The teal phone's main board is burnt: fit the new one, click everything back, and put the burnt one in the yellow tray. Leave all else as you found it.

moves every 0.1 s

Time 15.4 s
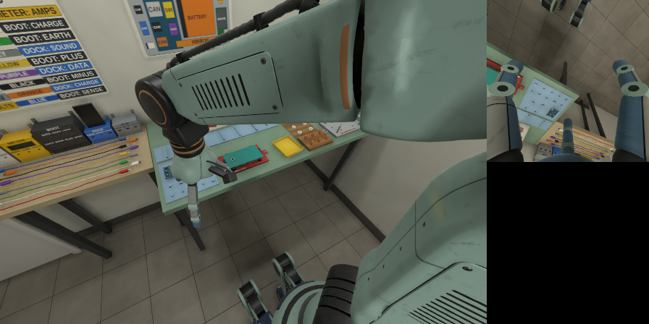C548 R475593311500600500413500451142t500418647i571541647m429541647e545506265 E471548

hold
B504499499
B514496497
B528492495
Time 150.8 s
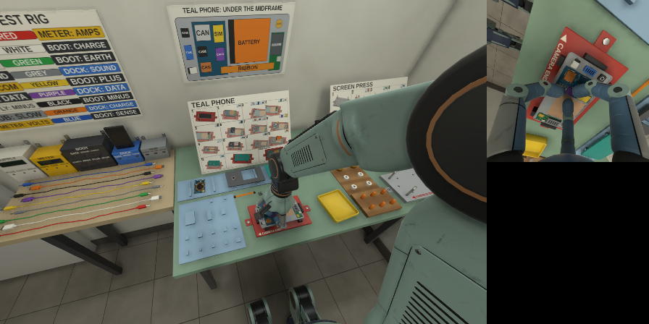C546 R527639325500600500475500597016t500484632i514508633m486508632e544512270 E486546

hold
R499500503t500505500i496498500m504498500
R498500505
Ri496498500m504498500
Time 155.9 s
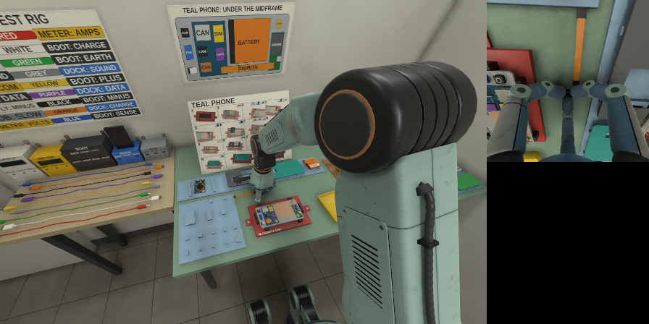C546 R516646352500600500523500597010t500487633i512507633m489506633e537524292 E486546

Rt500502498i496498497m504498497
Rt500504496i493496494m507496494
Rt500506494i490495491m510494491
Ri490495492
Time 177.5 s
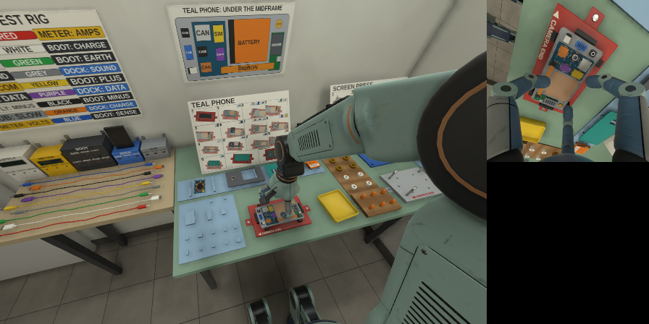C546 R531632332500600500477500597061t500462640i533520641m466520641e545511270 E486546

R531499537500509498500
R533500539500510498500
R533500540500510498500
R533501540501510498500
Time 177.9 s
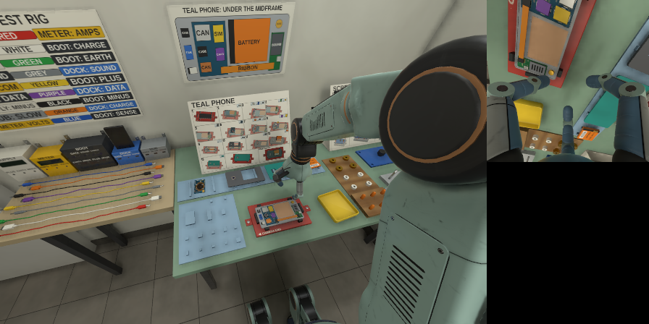C546 R546632351502600499493501600063t500461642i534520641m466520642e547516281 E486546

R534501540501510497500
R534501540501510497500
R533501540501510498500
R533501540501510498500
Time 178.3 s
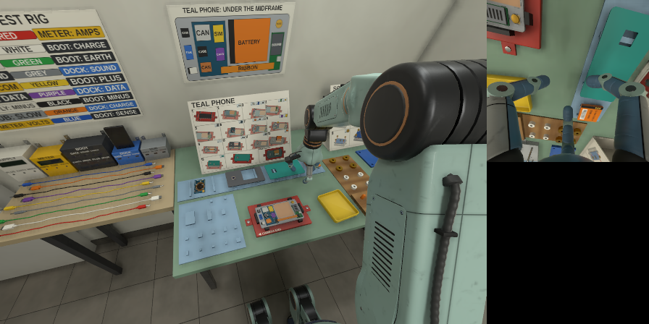C546 R561632369505600499509500600063t500461642i534520641m466520642e551524294 E486546

R533501540500510498500
R532500540500507498500
R532501538501505498500
R528503533
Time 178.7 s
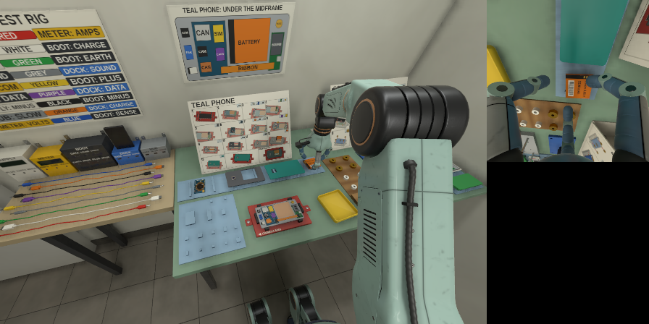C546 R575632386507600498519500598063t500461642i534520641m466520642e557535307 E486546

R522505526
R512509515
R504511506
R501507501
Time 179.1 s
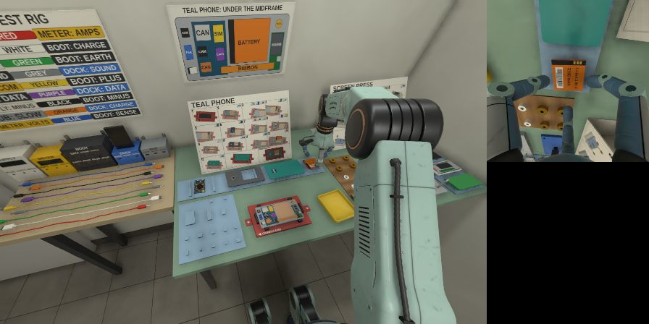C546 R580636392508600499519500598063t500461642i534520641m466520642e560543313 E486546

R500502500
hold
hold
hold
R500506500500501500500
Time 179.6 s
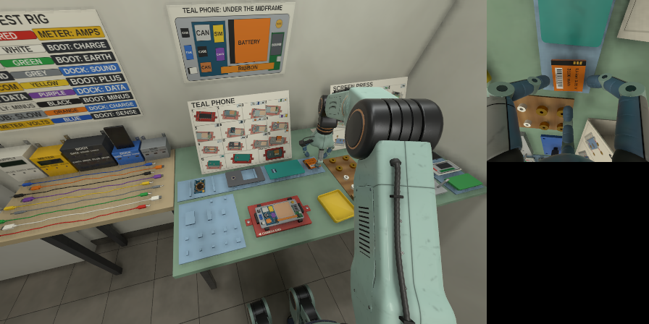C546 R580636392508600499519500598063t500461642i534520641m466520642e560543313 E486546

R500512500
R500512500
R500508500
R500504500
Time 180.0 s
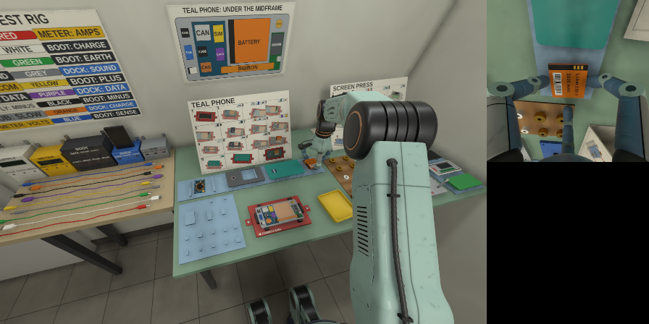C546 R580641392508600499520500598063t500461642i534520641m466520642e560544314 E486546

hold
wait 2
Rt500506496i490494491m510494491
Rt500512490
Rt500509494i501500500m509494492
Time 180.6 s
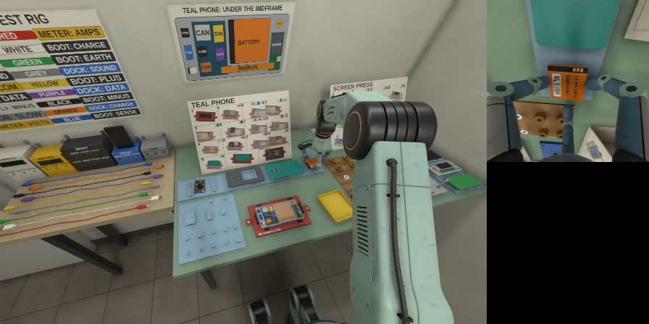C546 R580641392508600499520500598052t500464639i529519636m473516636e560545314 E486546

Rt500503500i500498502m498501503
Rt500502502i496494501m500500504
Rt500503501i486490495m504498502
Rt500505499i487491495
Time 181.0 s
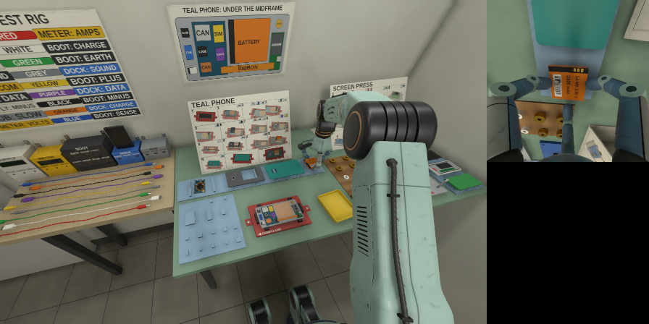C546 R580640392508600499520500598053t500465639i531520639m473515637e560545314 E486546

Rt500509496i488491493m507496495
Rt500511494i492491494
Rt500510494i494490495m502499497
Ri496490496
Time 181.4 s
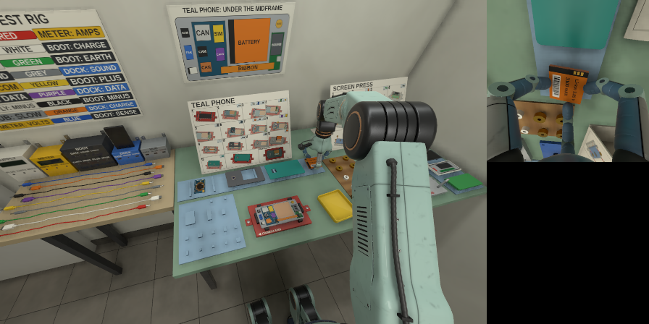C546 R580641392508600499520500598046t500463639i525520635m478513634e560545314 E486546

hold
hold
R499494500m500499500
R498488498
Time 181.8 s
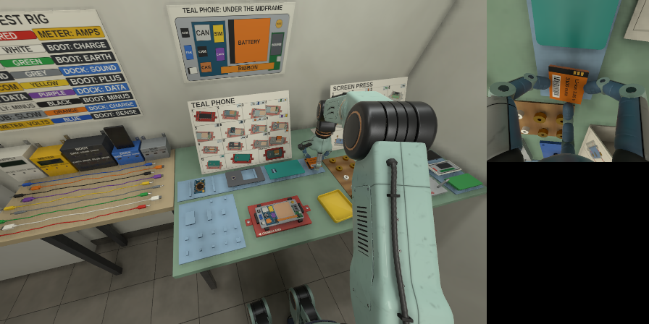C546 R580640392508600499520500598047t500463638i526520635m479513634e560544314 E486546

R494485491
R488485483499500500500i496489497
R479489472498500500500i496488497m502499499
R472496463496500499500
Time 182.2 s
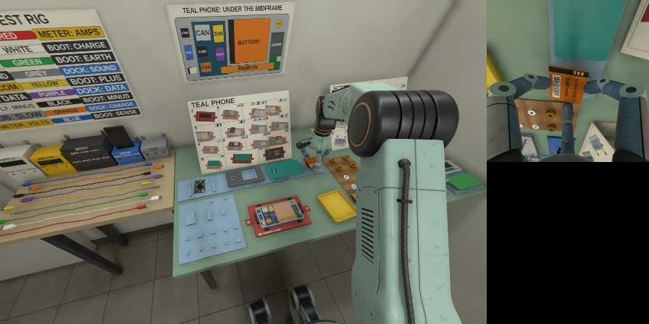C546 R575634384508600498520501598047t500463638i526519635m479512634e557536308 E486546

R470499459496499499500
R470500458495499499500
R469500458495499499500
R469499459495499499500
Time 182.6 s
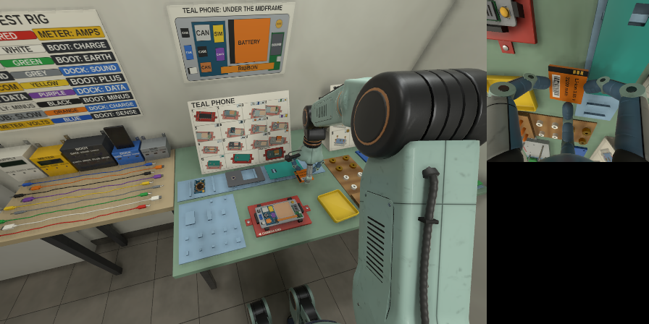C546 R561634366510599492518506598047t500462638i527519635m479512633e550526297 E486546

R470499459495499500500
R469500458495499500500
R469500458496500499500
R470500459497500499500i496488497m500499500
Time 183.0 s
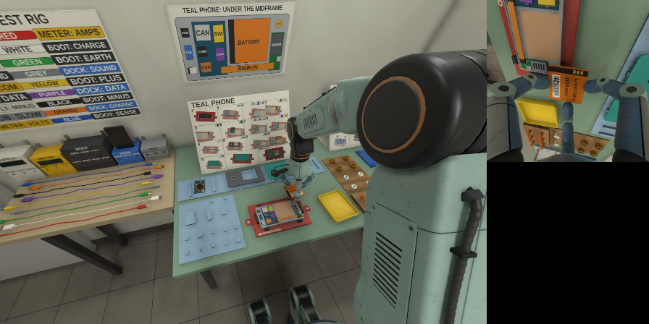C546 R549634349511598487517511598047t500462638i527519635m479512633e546520287 E486546

R474501464497500500500
R479504472m501500500
R487508483499500501500
R495510493
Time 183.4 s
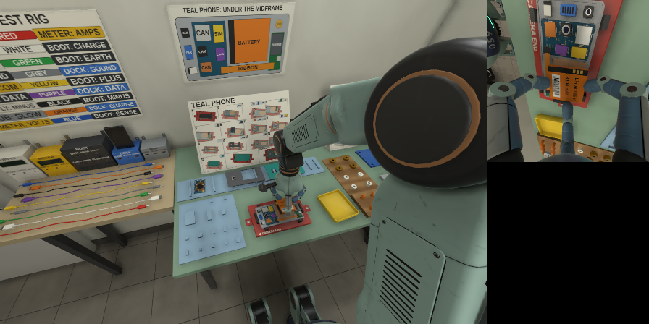C546 R539636334512598484517513598047t500462638i528518635m480512633e544516281 E486546

R499507499
hold
R500500500
hold
hold
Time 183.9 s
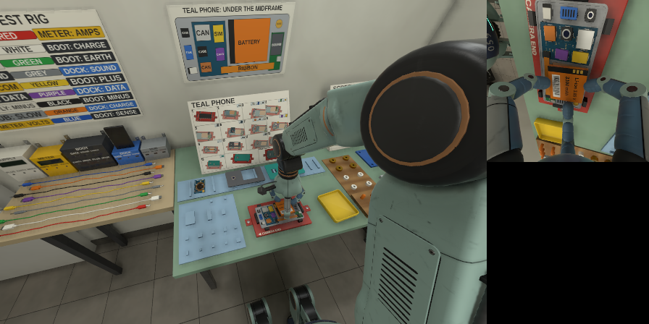C546 R538638334511598484517514598047t500462638i528518635m480512633e543517282 E486546

hold
R501501500500502500500
R502502500501504500500
R502503500501504500500
R501503499500504500500
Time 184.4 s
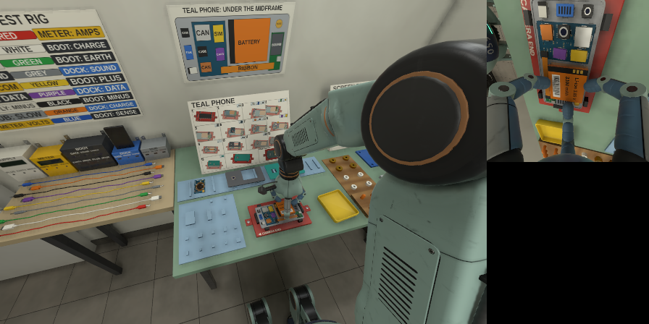C546 R539639334511598484521513597047t500462638i528518635m480512633e544517282 E486546

R500503499
R500502500
R500502500
hold
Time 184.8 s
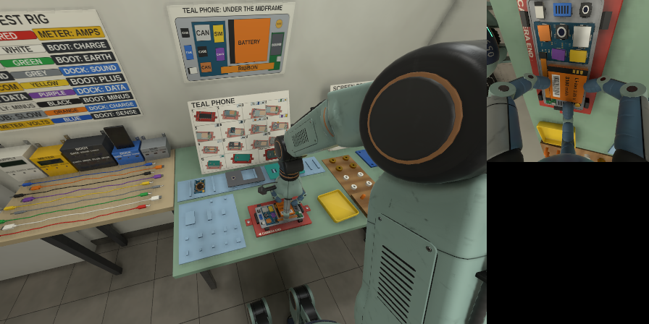C546 R539639334510598484524513596047t500462638i528518635m480512633e544517283 E486546

hold
Rt500509496i496491498
Rt500503499i499497500
Rt500499501i501500502m499501500
Rt500496504i503502505m497502500
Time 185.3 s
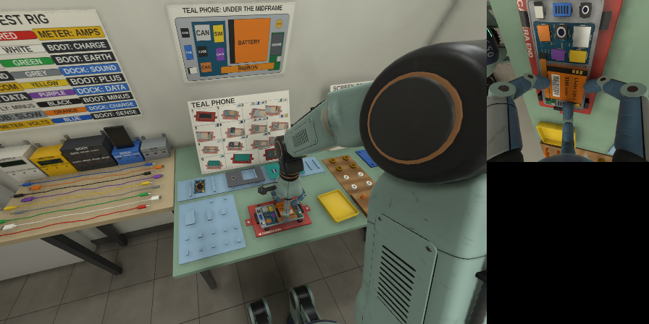C546 R539640334510598484524513596047t500462639i528518635m480512633e544517283 E486546

Rt500494506i505503507m495503500
Ri510505512m486508508
Rt500502500i513506512
Ri516507512
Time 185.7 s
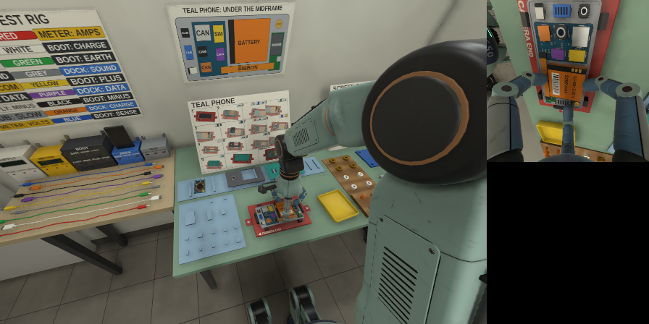C546 R539639334510598485524512596057t500456644i527517639m472517637e544517282 E486546

R501507499499500499500t500502499i519508511
R501508498t500502499i521509509m499500501
Rt500501499i523511508
Ri524512506
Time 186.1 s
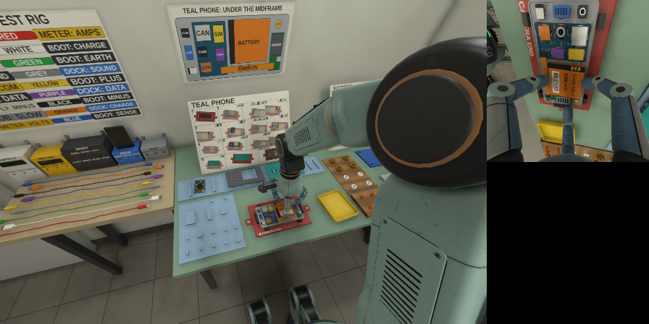C546 R539637335509599487524511597058t500461642i527516644m465520642e544516281 E486546

Rt500499500i526512505
R501508498t500499500i528513505
R501506498i529514504
R500502499i530514503
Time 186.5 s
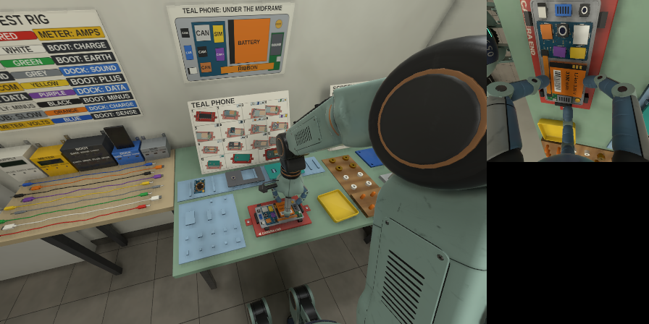C546 R539637334509599486524511596061t500460642i531519645m466520642e544516281 E486546

R499500499i529514502
Ri528513501
Ri499500497
Ri482491495
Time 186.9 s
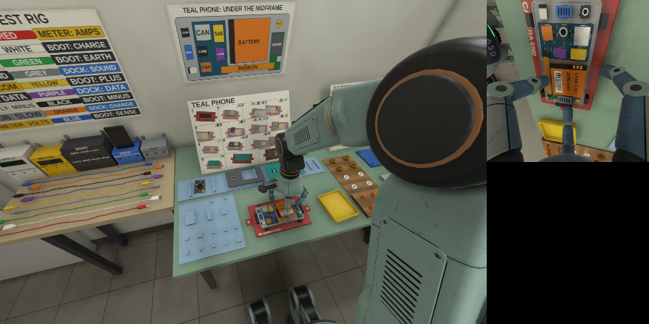C546 R539637334510598484524513596077t500460642i553529647m466520642e544516281 E486546

Ri479490495
Ri486493496
hold
hold
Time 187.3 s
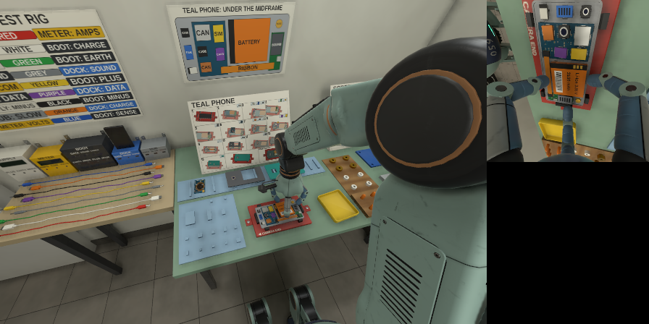C546 R539637334510598484524513596064t500460642i535520642m466520642e544516281 E486546

R499499499502500502500t500506497i489494491m510494491
R498499499505499503500t500512491i489494491
R497499498506499503500i490495492m510494492
R497499497505499503500t500507494i492496497m507496497
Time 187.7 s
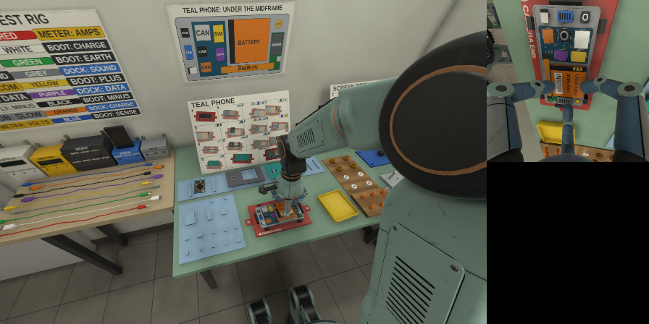C546 R538636333507599491522507597041t500471634i525514633m476514633e545515278 E486546

R497500498505499504500t500503498i489494499m510494499
R497500498505499504500i493496500m505497500
R498499498505500503500t500504500i495497500m505497500
R498499498505500503500t500507500i497498500m504498500
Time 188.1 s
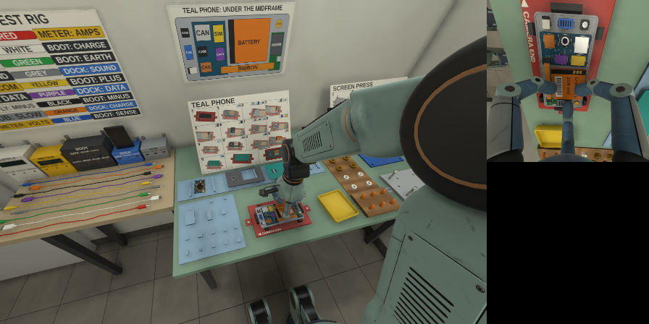C546 R537636332502600499521501598027t500475633i517510633m483510633e546513273 E486546

Rt500506500m503498500
Rt500505500
Rt500504500
Rt500501499i497498498m503498498
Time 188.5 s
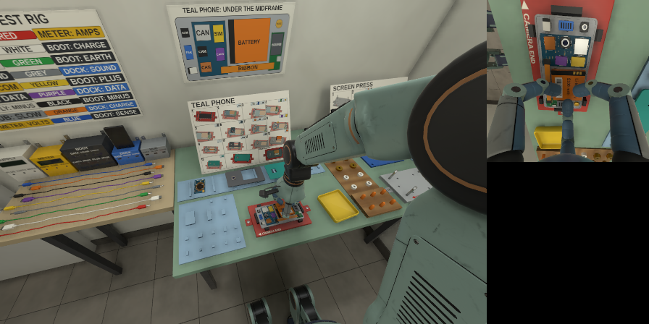C546 R536636332500600500521500598020t500481633i515508633m485508633e546512272 E486546

R500501500t500504500i495497500m504498500
R500505500t500505500m504498500
R500508500i496498500m504498500
R500506499t500505500i495497500m504498500
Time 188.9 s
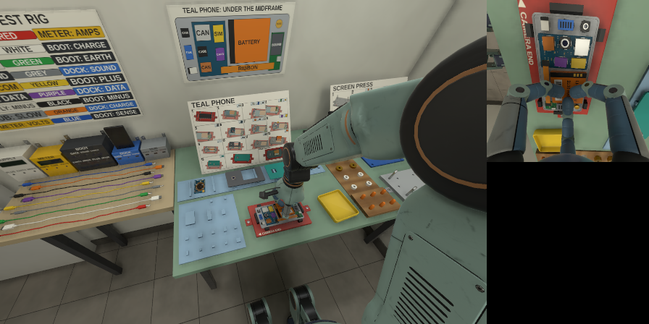C546 R536638332500600500521500598009t500486633i510506633m490506632e546513273 E486546

R500503499t500505500i495497500m504498500
Rt500505500m504498500
R500501501t500505500i496498500m504498500
R500502501t500505500m504497500
